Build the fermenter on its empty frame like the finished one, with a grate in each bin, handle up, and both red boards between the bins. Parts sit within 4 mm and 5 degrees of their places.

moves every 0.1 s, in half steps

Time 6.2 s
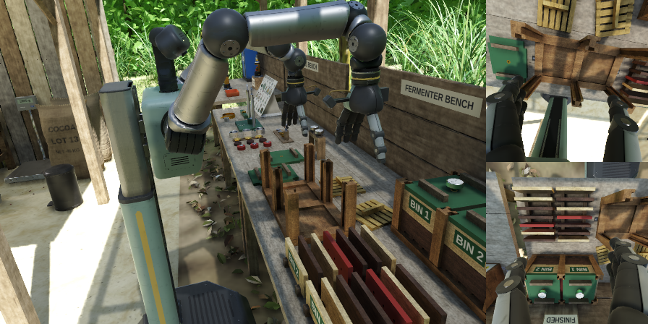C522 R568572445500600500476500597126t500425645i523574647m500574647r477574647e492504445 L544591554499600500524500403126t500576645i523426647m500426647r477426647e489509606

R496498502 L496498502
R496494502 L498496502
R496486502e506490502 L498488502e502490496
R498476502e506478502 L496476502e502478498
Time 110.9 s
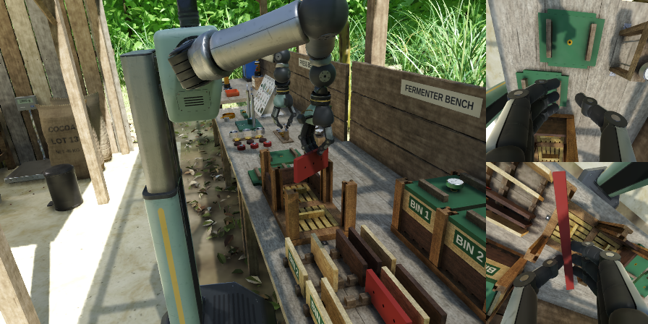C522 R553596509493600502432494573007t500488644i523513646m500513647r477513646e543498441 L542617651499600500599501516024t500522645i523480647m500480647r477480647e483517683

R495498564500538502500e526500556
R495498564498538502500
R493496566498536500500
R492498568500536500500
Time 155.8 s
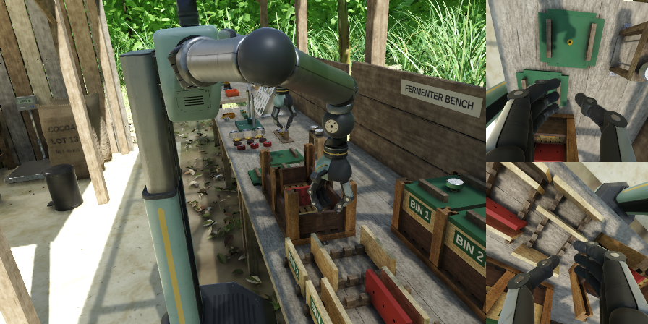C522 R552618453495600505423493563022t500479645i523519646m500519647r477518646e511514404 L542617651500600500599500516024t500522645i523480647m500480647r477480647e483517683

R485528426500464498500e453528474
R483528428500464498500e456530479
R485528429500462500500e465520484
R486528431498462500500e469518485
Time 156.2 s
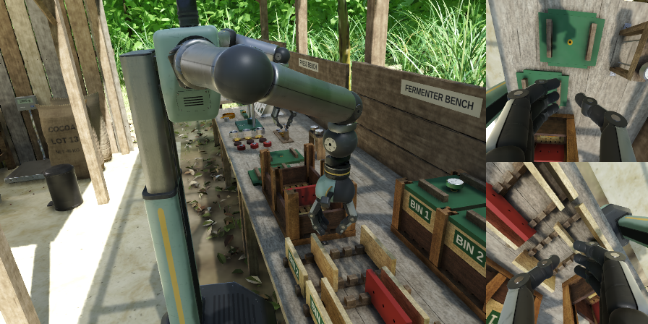C522 R549625437494600503408493539022t500479645i523519646m500519647r477518646e500519399 L542617651499600500599500516024t500522645i523480647m500480647r477480647e483517683

R486528431498462498500e467520488
R486526431500464498500
R486526431500464500500
R485528429500464500500
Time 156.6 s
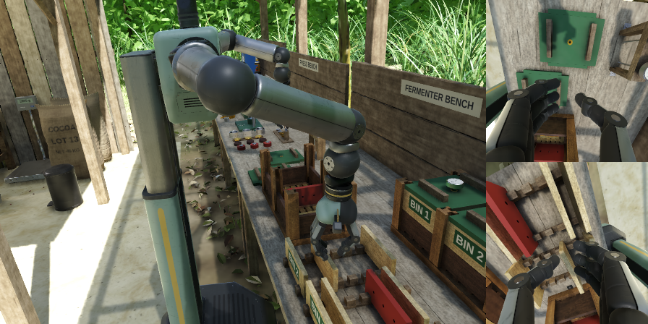C522 R546631422494600501401494513022t500479645i523519646m500519647r477518646e493523397 L542617651499600500599500516024t500522645i523480647m500480647r477480647e483518683

R487530427500464498500
R486532431500464498500
R488530443498468498500
R492524465498478498500
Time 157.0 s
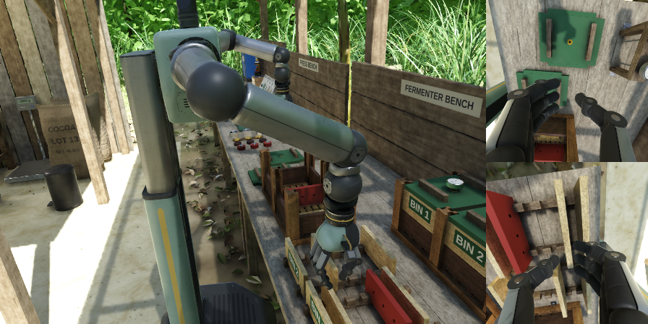C522 R544638408495600499401495489022t500479645i523519646m500519647r477518646e488525395 L542617651499600500599500516024t500522645i523480647m500480647r477480647e483518683

R495518485500488500500
R499510496
R498504498
hold
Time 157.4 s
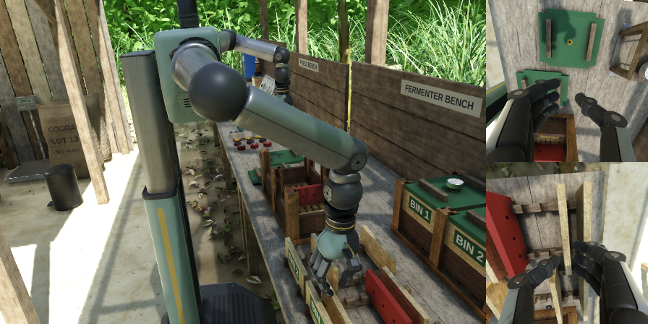C522 R543640407494600500401494485022t500479645i523519646m500519647r477518646e489525396 L542617651499600500599501516024t500522645i523480647m500480647r477480647e483518683

hold
hold
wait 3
R498498502
hold
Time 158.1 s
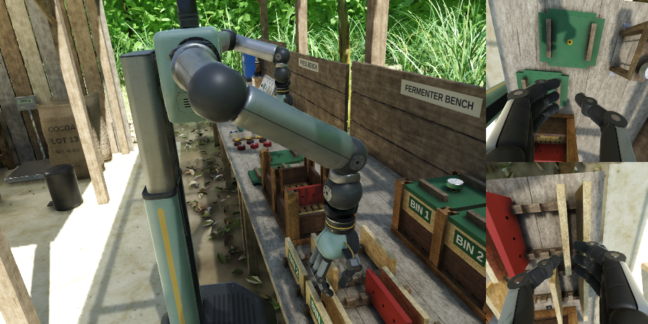C522 R543640407495600500401495486022t500479645i523519646m500519647r477518646e489525396 L542617651499600500599501516024t500522645i523480647m500480647r477480647e483518683

hold
hold
R498510500
R500522498500498500500
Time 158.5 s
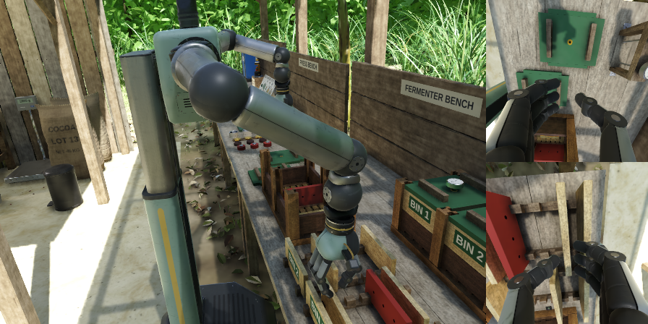C522 R543642407495600500401495485022t500479645i523519646m500519647r477518646e489525396 L542617651499600500599500516024t500522645i523480647m500480647r477480647e483518683

R500526498
R498526498e509512503 Le504500501
R496522499502500498500e507512503
R496518499t500501500i500499500m500498500r500499500e509506503
